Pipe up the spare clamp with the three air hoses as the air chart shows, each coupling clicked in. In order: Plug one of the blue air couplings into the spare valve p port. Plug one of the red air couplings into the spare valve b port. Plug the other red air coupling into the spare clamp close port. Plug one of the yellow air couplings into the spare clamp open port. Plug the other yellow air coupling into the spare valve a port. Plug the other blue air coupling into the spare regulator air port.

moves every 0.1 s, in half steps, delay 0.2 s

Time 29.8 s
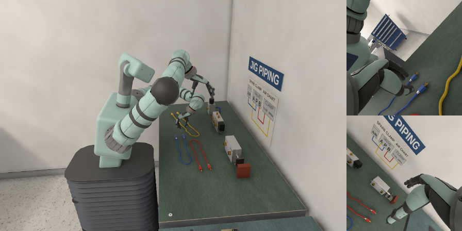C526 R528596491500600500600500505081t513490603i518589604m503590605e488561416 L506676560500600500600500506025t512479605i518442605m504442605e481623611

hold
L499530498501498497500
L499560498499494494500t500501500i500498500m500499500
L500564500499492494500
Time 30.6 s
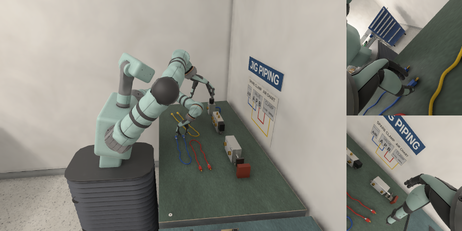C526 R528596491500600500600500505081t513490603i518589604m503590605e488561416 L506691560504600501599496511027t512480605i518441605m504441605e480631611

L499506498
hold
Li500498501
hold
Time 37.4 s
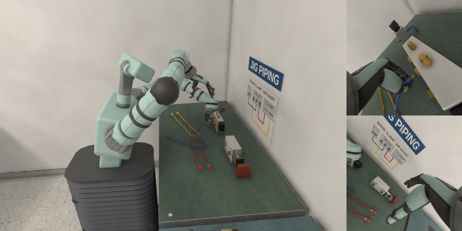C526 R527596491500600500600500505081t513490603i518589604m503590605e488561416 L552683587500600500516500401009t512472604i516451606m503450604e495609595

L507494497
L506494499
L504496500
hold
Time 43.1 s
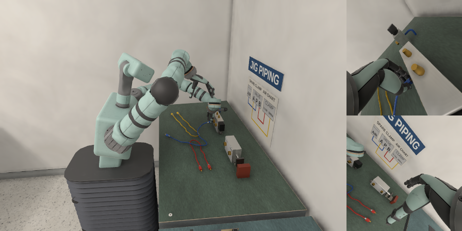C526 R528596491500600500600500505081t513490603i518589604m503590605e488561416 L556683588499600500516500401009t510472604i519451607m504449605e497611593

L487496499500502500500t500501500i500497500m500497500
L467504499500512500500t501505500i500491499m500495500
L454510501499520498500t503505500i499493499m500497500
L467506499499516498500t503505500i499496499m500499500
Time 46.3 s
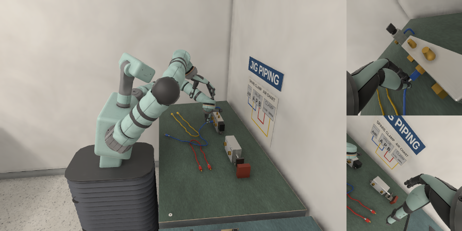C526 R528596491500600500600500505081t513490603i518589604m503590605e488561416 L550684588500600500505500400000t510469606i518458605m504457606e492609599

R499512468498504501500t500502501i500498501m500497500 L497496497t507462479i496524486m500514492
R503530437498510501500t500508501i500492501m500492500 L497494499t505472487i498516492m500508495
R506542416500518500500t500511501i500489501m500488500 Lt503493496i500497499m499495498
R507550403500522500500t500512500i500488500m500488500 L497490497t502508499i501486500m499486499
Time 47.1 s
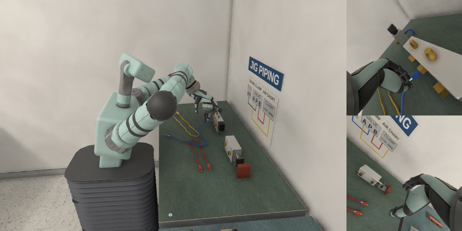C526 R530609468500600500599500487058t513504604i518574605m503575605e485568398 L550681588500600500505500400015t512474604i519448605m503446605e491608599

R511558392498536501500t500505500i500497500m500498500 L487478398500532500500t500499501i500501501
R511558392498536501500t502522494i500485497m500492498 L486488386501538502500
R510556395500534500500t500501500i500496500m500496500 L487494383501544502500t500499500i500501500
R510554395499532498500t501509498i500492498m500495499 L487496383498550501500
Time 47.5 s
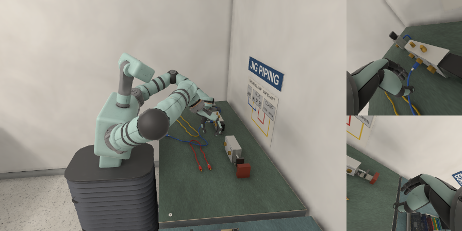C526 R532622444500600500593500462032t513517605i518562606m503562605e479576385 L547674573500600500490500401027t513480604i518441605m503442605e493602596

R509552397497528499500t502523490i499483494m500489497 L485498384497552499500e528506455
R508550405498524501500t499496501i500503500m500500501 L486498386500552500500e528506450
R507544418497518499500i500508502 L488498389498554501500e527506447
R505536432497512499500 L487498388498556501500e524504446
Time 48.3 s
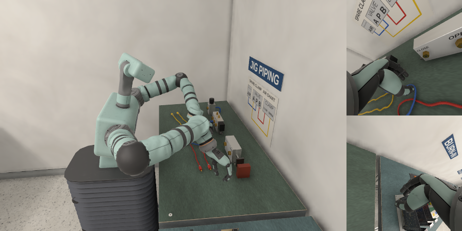C526 R536644406500600500575500434023t512522604i517558605m503558606e465590369 L542673521500600501422500438025t513479604i518442605m503442605e505601573

L488498389497544499500e513516435
L490502395497538499500e510520434
L492506407498528501500e506522436
L491508425498520501500e504522446
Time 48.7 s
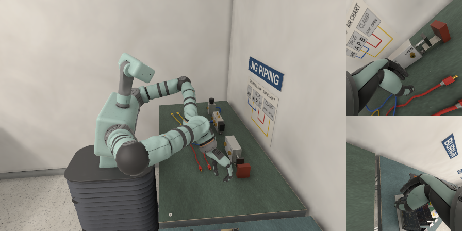C526 R536644406499600500575500433025t513520605i517558605m503558605e465590369 L539674495500600501405500470025t513479604i518442605m503442605e508603558

L495504459497510499500
hold
hold
hold
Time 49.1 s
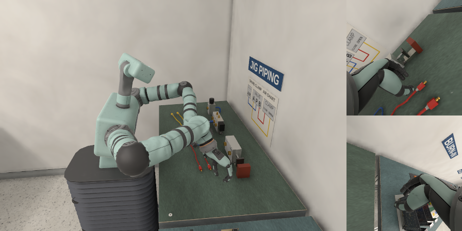C526 R536644406499600500575500433025t513520605i517558605m503558605e465591369 L537676479500600501401500486025t513479604i518442605m503442605e509606546

hold
hold
R499494503
R497492503 L500498504
hold
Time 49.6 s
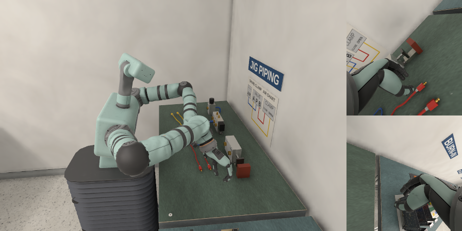C526 R536644406500600500575500433025t513520605i517558605m503558605e465591369 L537676479500600500401500486025t513479604i518442605m503442605e509606546

L497496503
hold
hold
L501528502501502502500t500501500i500499500m500499500e500510491
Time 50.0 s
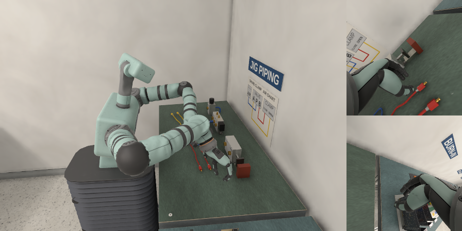C526 R536643406500600500575500433025t513520605i517558605m503558605e465590369 L537676479500600500401500486025t513479604i518442605m503442605e509606547

L502556504500504504500e502526490
L502560504498502505500
L502556504498502505500i500499500
L501546502
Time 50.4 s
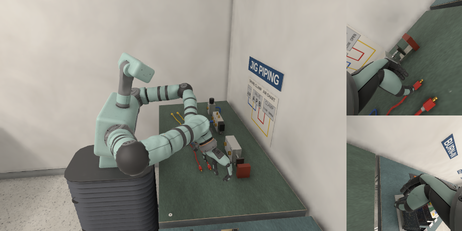C526 R536643406500600500575500433025t513520605i517558605m503558605e465590369 L538684479497600500401497487026t513480604i518441605m503441605e509609545

L498534501
L496518502
hold
hold
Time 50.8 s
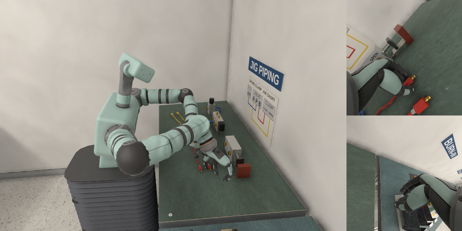C526 R536643406500600500575500433025t513520605i517558605m503558605e465590369 L538693479496600499401496488027t513480604i518441605m503441605e510616545

hold
Lt500497500i500502500m500502500
Lt500495500i500504500m500504500
hold
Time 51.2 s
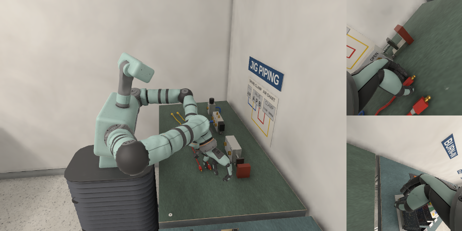C526 R536643406500600500575500433025t513520605i517558605m503558605e465590369 L538693479496600499401496488027t513480604i518441605m503441605e510616545

Lt500496500m500504500
Lt500496500i500504500m500504500
Lt500496500i500505500m500504500
Lt500496500m500504500
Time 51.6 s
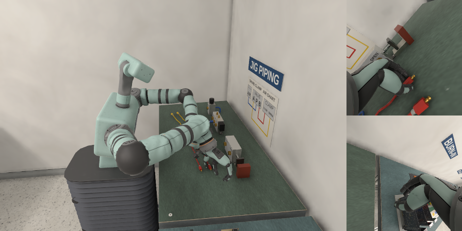C526 R536643406500600500575500433025t513520605i517558605m503558605e465590369 L538693479496600499401496488019t513475604i518442605m503445605e510616545

Lt499501500i500506500m500502500
Li500507500m500499500
hold
Li500509499
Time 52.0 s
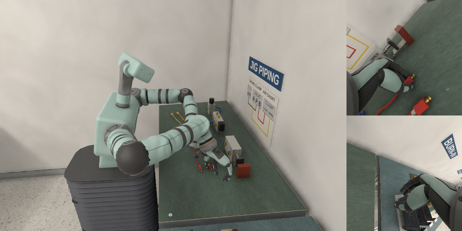C526 R536643406500600500575500433025t513520605i517558605m503558605e465590369 L539693479497600499401497488016t513474605i518443606m503448605e510616545

Li500511499
hold
Li500513498
Lt500496499i500512497m500501500
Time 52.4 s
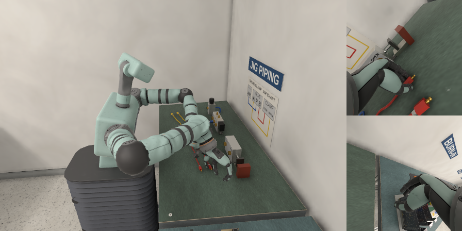C526 R536643406500600500575500433025t513520605i517558605m503558605e465590369 L539693480497600499401497488017t512475605i518445607m503447605e510616545

Lt501489497i499515495m500504499
Lt502482494i499518493m500506498
Lt502481494i498518493m500506498
L494502501
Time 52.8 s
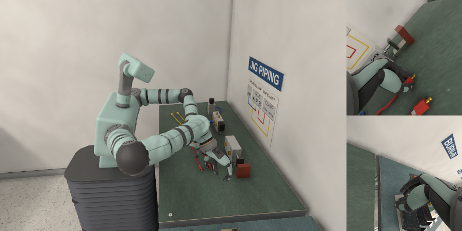C526 R536643406499600500575500433025t513520605i517558605m503558605e465590369 L539693479497600499401497488011t512472604i518449607m503448605e510616545

L494492501
L495480502t503483493
L496462502500500496500t503482493
L496454502502500490500
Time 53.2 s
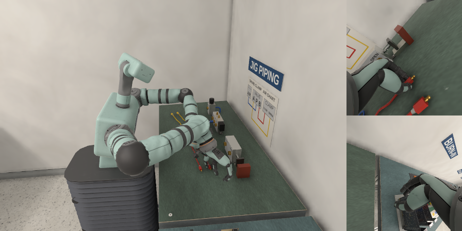C526 R536643406499600500575500433025t513520605i517558605m503558605e465590369 L538692479496600499401496488009t512472604i516451606m503450605e510616545

L496452502
L498454501
L499472503
L499490503
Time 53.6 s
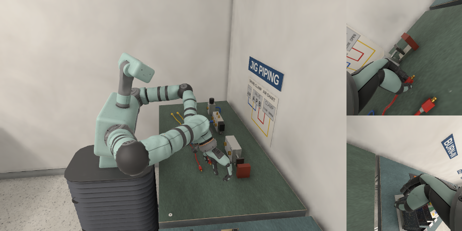C526 R536643406500600500575500433025t513520605i517558605m503558605e465590369 L538683479500600500401500488009t512472604i516451606m503450605e509609545

hold
L498496501
L498494496
L502488471499494498500
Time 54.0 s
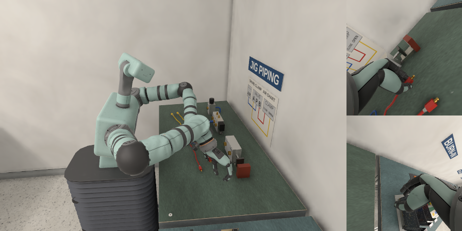C526 R536643406499600500575500433025t513520605i517558605m503558605e465590369 L538681479500600500401500488009t512472604i516451606m503450605e509607545

L509482441499488498500
L515474417500482500500e485514413
L516470414500478500500
L518466461498474501500
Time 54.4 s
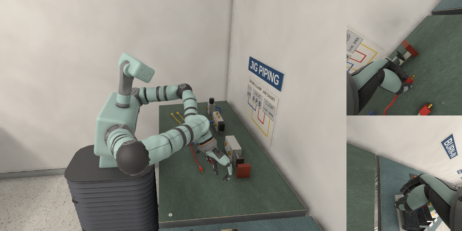C526 R536643406500600500575500433025t513520605i517558605m503558605e465590369 L540678470500600500402500482009t512472604i516451606m503450605e508607538

L521464521497470499500
L518472571499468498500
L513478597499466498500
L511482607500464500500t502482493i501515494
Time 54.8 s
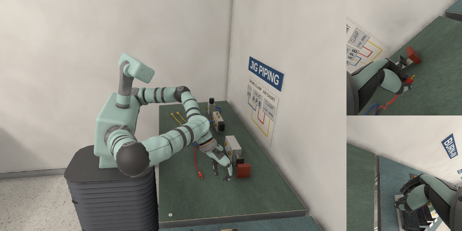C526 R536643406500600500575500433025t513520605i517558605m503558605e465590369 L545672466500600500408500461009t512472604i516451606m503450605e505606526

L511484607500464500500
L510484605502462499500e507492565
L510486605503462501500e503492565
L509488608501462502500e500492564
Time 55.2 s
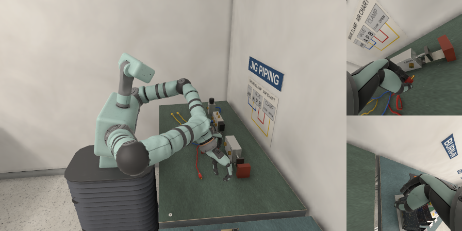C526 R536643406500600500575500433025t513520605i517558605m503558605e465590369 L548668489501600499422500438009t512472604i517451606m503450605e507600541

L504492608501460502500t501482493i500514495
L502498607503460501500
L499500606503462501500
L499502606500464500500
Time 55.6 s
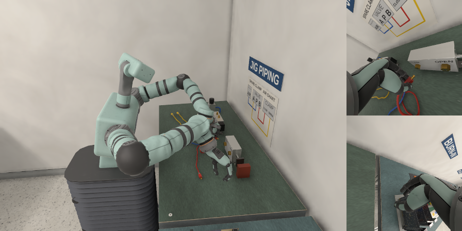C526 R536643406500600500575500433025t513520605i517558605m503558605e465590369 L550667512500600499444499417009t512472604i517451606m503450605e507598556

L497506606500464500500
L495508607503464501500
L494512605503464501500
L489522603500468500500e484522557
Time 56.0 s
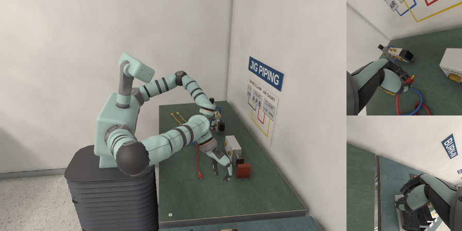C526 R536643406500600500575500433025t513520605i517558605m503558605e465590369 L550668536500600499470499405009t512471604i518451607m503449605e505597570

L486532601500470500500e481532561
L482538598502472499500
L482540593502476499500
L495536581500482500500
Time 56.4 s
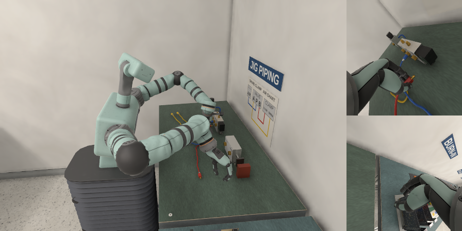C526 R536643406500600500575500433025t513520605i517558605m503558605e465590369 L548674559500600499495499400009t512471604i518451607m503449605e500601584

L509532564500488500500
L523520536502494499500
L532508512502498499500
L521500502
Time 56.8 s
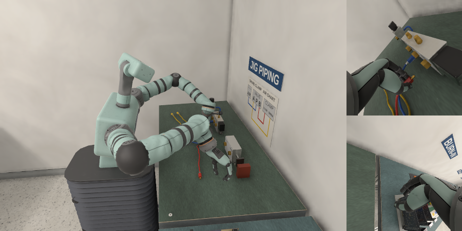C526 R536643406500600500575500433025t513520605i517558605m503558605e465590369 L548682575500600499507499400009t512471604i518451607m503449605e496606593

Lm500506497
hold
hold
hold
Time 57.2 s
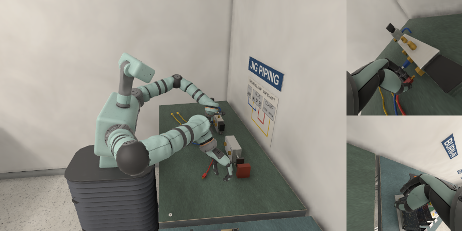C526 R536643406499600500575500433025t513520605i517558605m503558605e465590369 L552683575500600500508500400009t511471604i518451606m503449605e498608591

hold
L499498498
hold
L497498499
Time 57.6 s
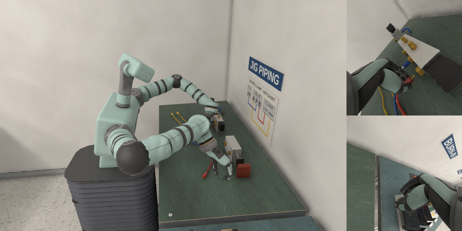C526 R536643406500600500575500433025t513520605i517558605m503558605e465590369 L552683575500600500507500400009t511471604i518451606m503449605e498608591

hold
hold
L504494500
L511492500501500502500
L509494500
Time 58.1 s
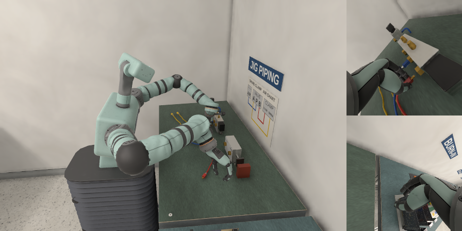C526 R536643406500600500575500433025t513520605i517558605m503558605e465590369 L552683575500600500507500400009t511471604i518451606m503449605e498608591

L507496501
hold
L503498501
L504498500
